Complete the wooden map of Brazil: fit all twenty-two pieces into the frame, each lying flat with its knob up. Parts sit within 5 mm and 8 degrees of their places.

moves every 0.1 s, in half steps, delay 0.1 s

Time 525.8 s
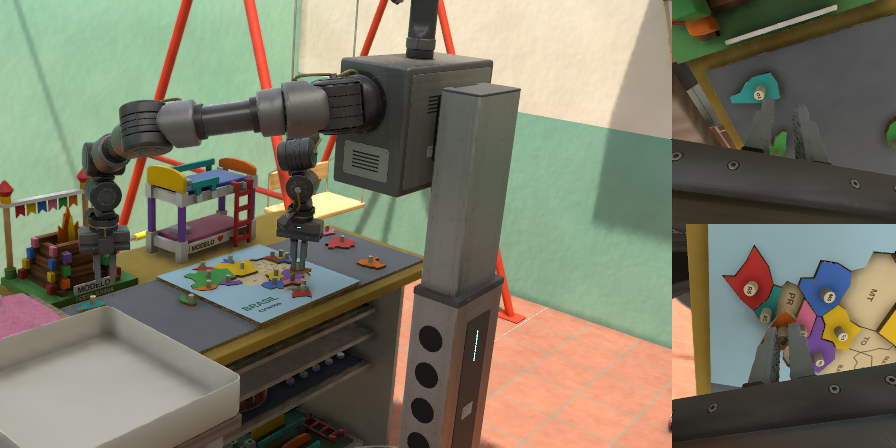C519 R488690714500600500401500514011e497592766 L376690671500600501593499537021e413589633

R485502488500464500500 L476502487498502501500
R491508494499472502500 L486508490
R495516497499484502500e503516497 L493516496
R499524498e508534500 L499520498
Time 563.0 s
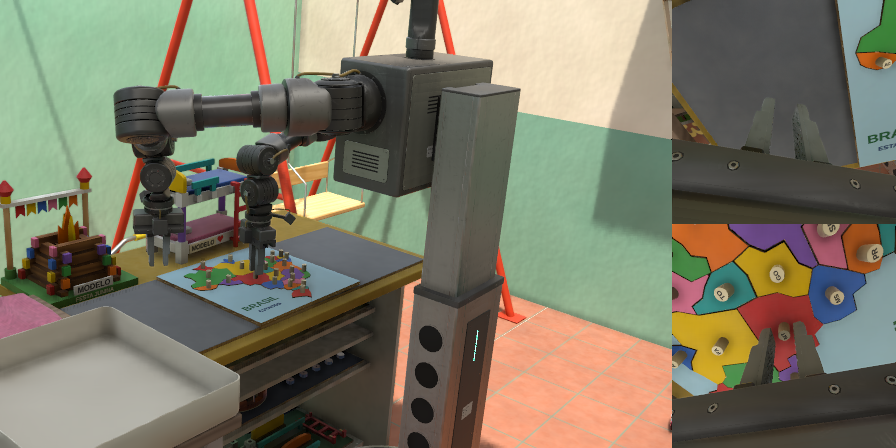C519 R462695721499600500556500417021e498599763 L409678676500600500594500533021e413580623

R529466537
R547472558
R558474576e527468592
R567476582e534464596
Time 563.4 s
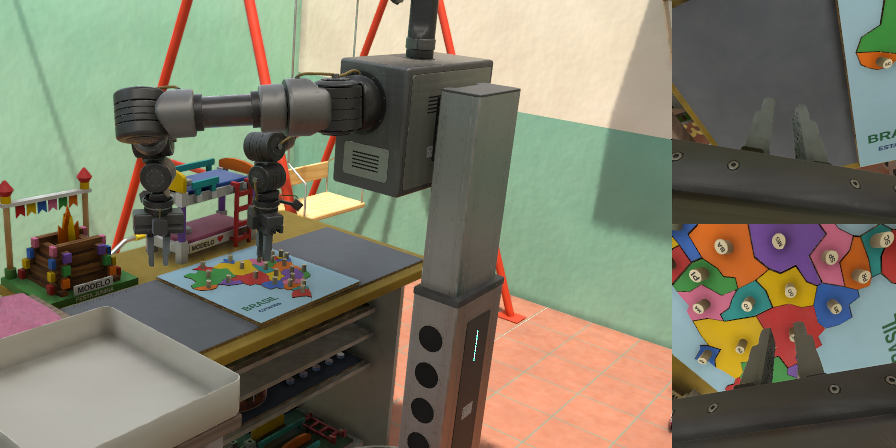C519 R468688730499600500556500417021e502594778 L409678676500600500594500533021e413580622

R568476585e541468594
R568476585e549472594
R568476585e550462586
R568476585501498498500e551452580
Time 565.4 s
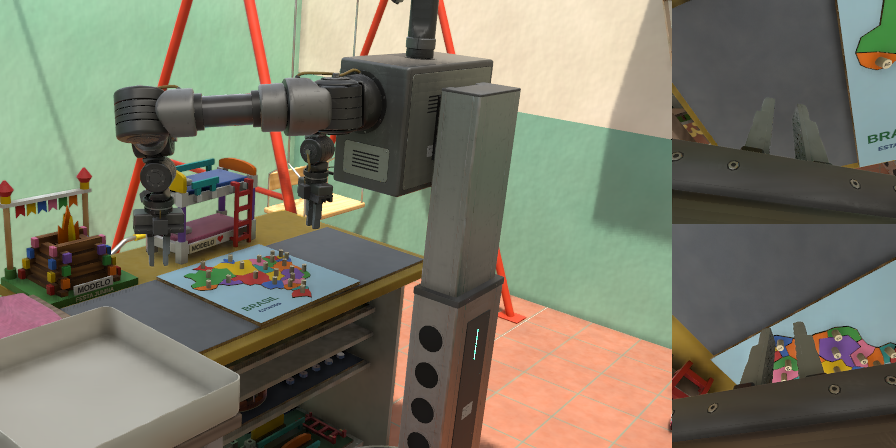C519 R496678764500600500556500417021e522580811 L409678676500600500594500533021e413580623

done
